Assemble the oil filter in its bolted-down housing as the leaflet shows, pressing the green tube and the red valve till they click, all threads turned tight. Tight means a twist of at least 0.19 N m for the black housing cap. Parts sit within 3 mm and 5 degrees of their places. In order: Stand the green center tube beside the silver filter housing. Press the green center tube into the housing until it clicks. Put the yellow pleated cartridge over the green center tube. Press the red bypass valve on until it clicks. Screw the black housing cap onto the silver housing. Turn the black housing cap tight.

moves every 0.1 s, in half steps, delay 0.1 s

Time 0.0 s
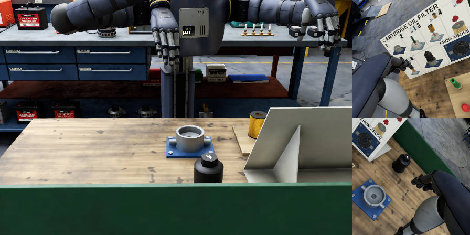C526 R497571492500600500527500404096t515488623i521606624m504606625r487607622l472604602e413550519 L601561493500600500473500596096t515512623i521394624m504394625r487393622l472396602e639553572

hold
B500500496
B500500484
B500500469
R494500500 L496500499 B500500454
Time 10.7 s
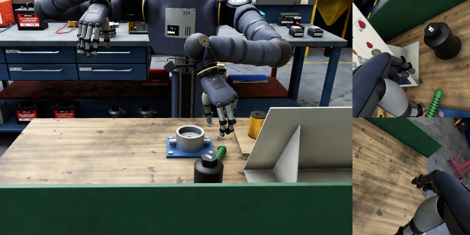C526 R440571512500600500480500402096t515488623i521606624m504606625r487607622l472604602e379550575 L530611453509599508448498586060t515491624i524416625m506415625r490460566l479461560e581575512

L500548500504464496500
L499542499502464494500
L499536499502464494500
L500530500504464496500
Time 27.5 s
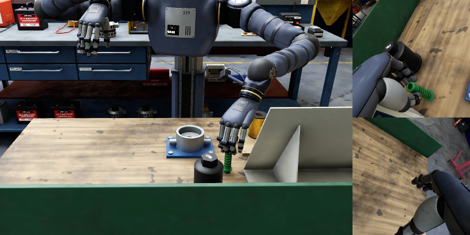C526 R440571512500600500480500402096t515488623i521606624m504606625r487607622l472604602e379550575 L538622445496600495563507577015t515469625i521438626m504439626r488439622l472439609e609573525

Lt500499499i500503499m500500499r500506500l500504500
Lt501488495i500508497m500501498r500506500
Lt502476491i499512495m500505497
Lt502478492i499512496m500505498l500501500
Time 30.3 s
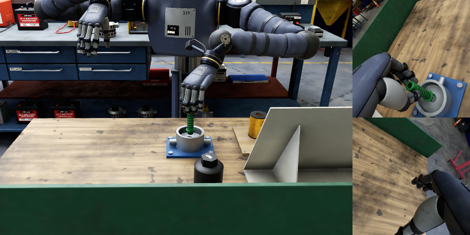C526 R440571512500600500480500402096t515488623i521606624m504606625r487607622l472604602e379550575 L513609479491599495563510577011t515466624i522440626m504440625r487445622l472443609e609571524

L504510501500500503500
L500510500
L499512499
L500512500
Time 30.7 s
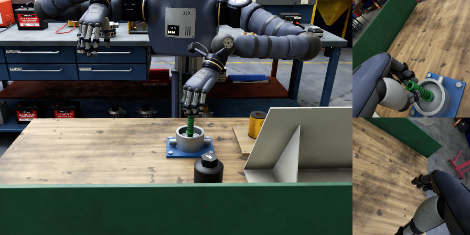C526 R440571512500600500480500402096t515488623i521606624m504606625r487607622l472604602e379550575 L513611479490599495563511577011t515466624i522440626m504440625r487445622l472443609e610572525

L501512501
L501512501
L500512500
L500510500
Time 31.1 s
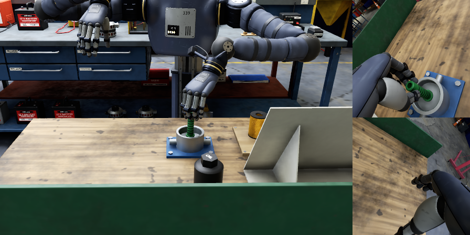C526 R440571512500600500480500402096t515488623i521606624m504606625r487607622l472604602e379550575 L513614479490599495563510577011t515466624i522440626m504440625r487445622l472443609e610573525

L500510500
L500512500
L500514500t503481493i499514495
L501518501t503478492i498516494m501507497
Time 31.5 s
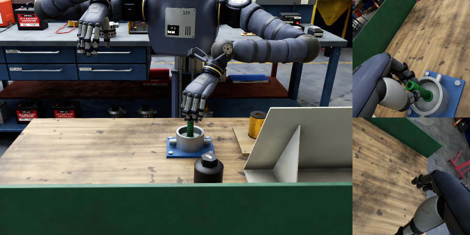C526 R440571512500600500480500402096t515488623i521606624m504606625r487607622l472604602e379550575 L513615479490599494563511577011t515466624i522440626m504440625r487445622l472443609e610574525

L501522501t504475490i498517493m501508496
L500502497500500500500t504474489i498518492
L501500499
Lm500509496
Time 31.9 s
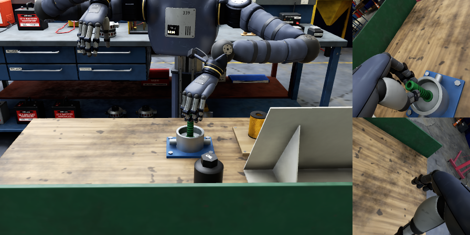C526 R440572512500600500480500402096t515488623i521606624m504606625r487607622l472604602e379550575 L513615479489599494563511577011t515466624i520440625m504440624r487445622l472443609e610574526

hold
hold
hold
L501498499501500499500t504478491i500516494m501508497
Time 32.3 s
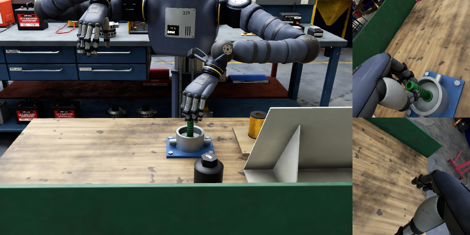C526 R440571512500600500480500402096t515488623i521606624m504606625r487607622l472604602e379550575 L513615479490599494563511577011t515466623i520439625m503440624r487445622l472443609e610574526

L503494500t501491497i500507498m500503499
Lt500501500i500499500m500499500
L501492501t500502500i499498500m500498500r500498500l500498500
L501478501t500503500i499497500m500497500r500496500l500496500
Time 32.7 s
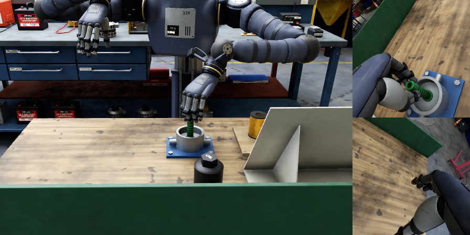C526 R440571512500600500480500402096t515488623i521606624m504606625r487607622l472604602e379550575 L513615479490599495563510577014t515467624i520437626m503439625r487445622l472443609e610574525

L501464501t500503500i499497500m500496500r500495500l500495500
L503452500t500510500i500491499m500490500r500484500l499485500
L507448501t500518500i501484499m500483500r500479500l499482501
L525460508501500499500t500524501i501478500m501477501r500475500l499475499
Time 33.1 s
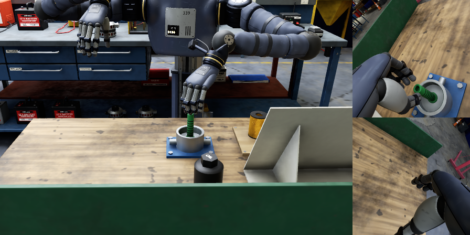C526 R440571512500600500480500402096t515488623i521606624m504606625r487607622l472604602e379550575 L514607479490599494563511577029t515475624i519430625m503430625r487433622l471431610e610571525

L546478517503500497500t500526500i501476500m501474500r500474500l498475496
L571494523503500497500t500522500i501479500m500478500r500476500l500480494
L587506526504500496500t500515499r500484499l502487495
L594516530502500494500i500495499r500493499
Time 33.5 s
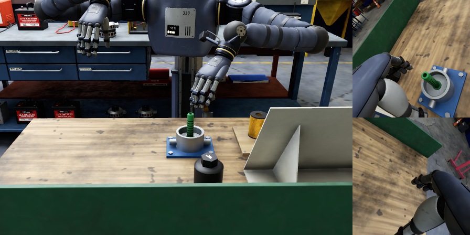C526 R440571512500600500480500402096t515488623i521606624m504606625r487607622l472604602e379550575 L525603482492600496563508577091t515505624i521399626m504400626r487400622l470402606e618567530

L597522529502500494500m500498500
L597524529504500496500
L595526528504500496500
L592528528502500494500l500501501
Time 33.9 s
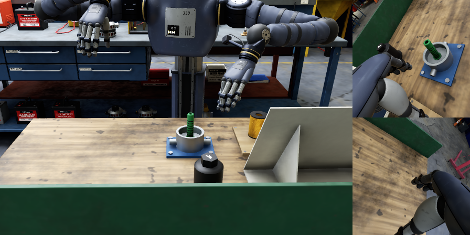C526 R440571512500600500480500402096t515488623i521606624m504606625r487607622l472604602e379550575 L548608489496600498563504577096t515510624i520402626m504397626r487396622l472398603e635562551

L590530528502500494500
L577526525504500496500l501500500
L562522520l500499500
L545516513
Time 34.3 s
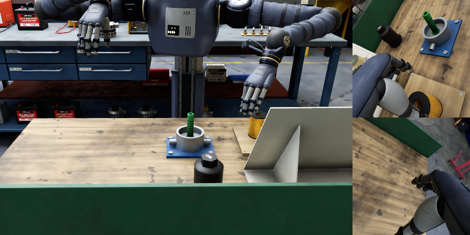C526 R441571512500600500480500402096t515488623i521606624m504606625r487607622l472604602e379550575 L564613494499600499563501577096t515510624i520402626m504396626r487396622l472398604e641557563

L529510507501500499500
L513506503
L504502501
hold
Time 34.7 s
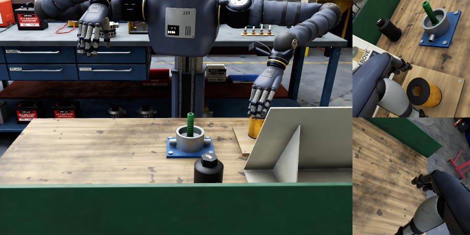C526 R440571512500600500480500402096t515488623i521606624m504606625r487607622l472604602e379550575 L569615496500600500563500577096t515510624i520402626m504396626r487396622l472397603e642553568

hold
L500514500t500489501i501503499m500508500r500509500l500504502
L500530500t500486501i501506499m500511500r500512500l500507504
L500536500t500487500i500507499m500511500r500512500
L501534499t500490499i500509499m500511499r500512500l501506503
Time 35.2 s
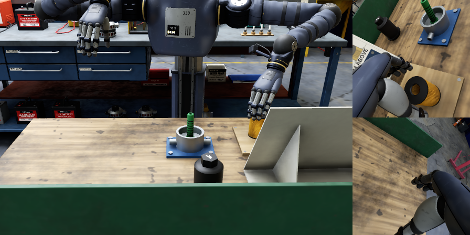C526 R440571512500600500480500402096t515488623i521606624m504606625r487607622l472604602e379550575 L569618496500600500563500577081t515500625i521406626m504404626r487404622l472401605e642554568

L501524499t500489500i500511500m500512500r500512500l501508503
L500514500t500487500i500512500m500512500r500512500l501510502
Lt500488500i500512500m500512500r500512500l500510501
Lt500501500i500501500m500501500r500503500l500509500
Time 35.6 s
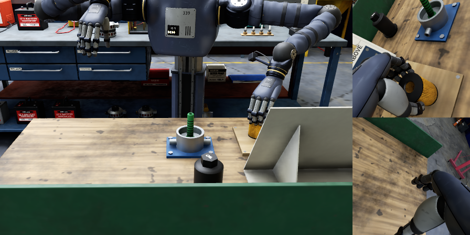C526 R440571512500600500480500402096t515488623i521606624m504606625r487607622l472604602e379550575 L569624496500600500563500577052t515486625i521419626m504419625r487421622l473414609e642555567

Lt501492499i500503499m501501499
Lt502481497i500507499m501503499
Lt502474495i499512499m500505499
L499498501t501477496m500506499
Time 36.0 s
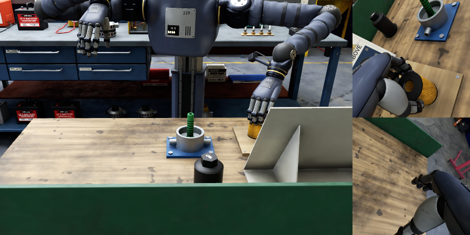C526 R440571512500600500480500402096t515488623i521606624m504606625r487607622l472604602e379550575 L569624496500600500563500577050t515484624i521419625m504419625r487423622l473421609e642555567

L496484499t501476495i499517498m500510498r500504500l500504500
L490468496m501511498
L471450490
L448440486
